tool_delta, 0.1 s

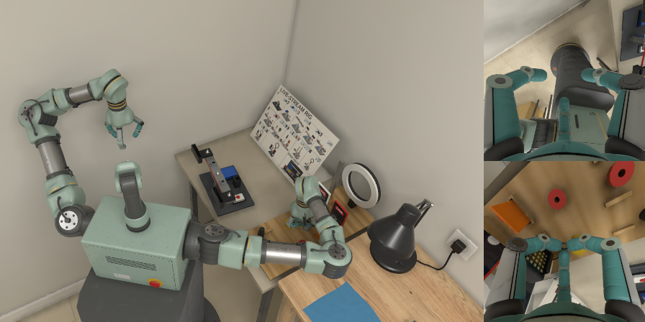R 299 1269 854, 5 100 3, -87 3 49, 10, tips 0 -13 133, 12 6 133, -11 6 133. L -360 978 993, 0 100 -1, 82 1 57, 59, tips 0 38 139, 32 -19 139, -32 -19 139. Base. Camera 1340, 4 73 68, 100 -6 0

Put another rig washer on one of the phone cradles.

R493521448500500494490t500503498i495497497m505497496 L500500500500500500501t500500500i500500500m500500500 B500500500
